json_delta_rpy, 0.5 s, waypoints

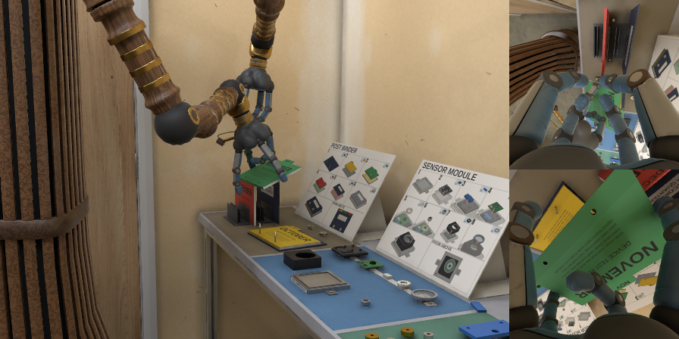R 528 246 204, 40 15 -90, 84 33 43, 65, tips 0 -110 179, 117 0 175, 0 -25 114, -115 -1 175. L 473 420 357, -17 -6 -98, 46 88 -13, 32, tips 0 26 179, 26 0 179, 0 -26 179, -26 0 179. Base. Camera 419 -1686 525, 3 99 -16, 100 -3 0

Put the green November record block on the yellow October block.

{"right": {"position": {"x": 45.7, "y": -58.9, "z": -104.7}, "rotation": {"roll": -8.7, "pitch": 21.4, "yaw": -0.4}, "thumb": {"thumb_x": 0.0, "thumb_y": 0.4, "thumb_z": 0.2}, "index": {"index_x": -14.1, "index_y": 0.9, "index_z": 5.5}, "middle": {"middle_x": 0.0, "middle_y": 0.1, "middle_z": 0.0}, "ring": {"ring_x": 14.0, "ring_y": 0.6, "ring_z": 5.3}}, "left": {"position": {"x": -11.2, "y": 17.5, "z": -123.0}, "rotation": {"roll": 2.6, "pitch": -8.6, "yaw": -0.4}, "thumb": {"thumb_x": 0.0, "thumb_y": 0.7, "thumb_z": -0.6}, "index": {"index_x": 0.5, "index_y": 0.2, "index_z": 0.3}, "middle": {"middle_x": 0.6, "middle_y": 0.0, "middle_z": -0.6}, "ring": {"ring_x": -0.5, "ring_y": -0.1, "ring_z": 0.2}}}
